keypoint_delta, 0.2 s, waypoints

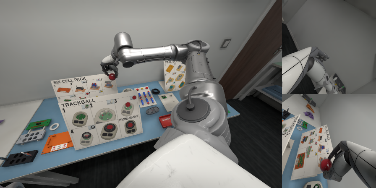R -187 327 518, -1 98 19, -95 -7 30, 26, tips 14 21 134, 17 78 136, 7 48 68, -11 47 60. L -579 125 -99, -94 9 33, 33 0 94, 104, tips 9 10 133, 25 -112 135, 6 -113 135, -11 -113 131. Base. Head -46 43. Camera 638, 0 69 72, 100 0 0

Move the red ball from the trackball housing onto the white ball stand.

R450484474489498507519500501t501514498i501485497m500499500r500500500 L500500500500500500500500500t500500500 E501500
